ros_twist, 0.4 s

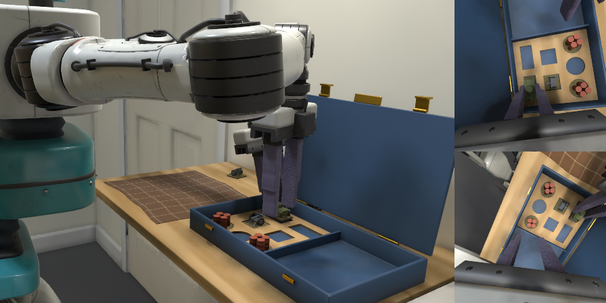R 381 -321 103, 0 0 -100, 92 39 0, 48. L 484 -171 36, 9 -24 -97, -99 -9 -7, 26. Base. Camera -64 -913 364, 48 84 -23, 87 -49 3

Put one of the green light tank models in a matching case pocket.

right_twist: {linear: {x: 0.000, y: 0.000, z: 0.000}, angular: {x: 0.00, y: 0.00, z: 0.00}}
right_gripper: {position: 0.049}
left_twist: {linear: {x: 0.000, y: 0.000, z: -0.019}, angular: {x: 0.00, y: 0.00, z: 0.00}}
left_gripper: {position: 0.000}
cmd_vel: {linear: {x: 0.000, y: 0.000}, angular: {z: 0.000}}
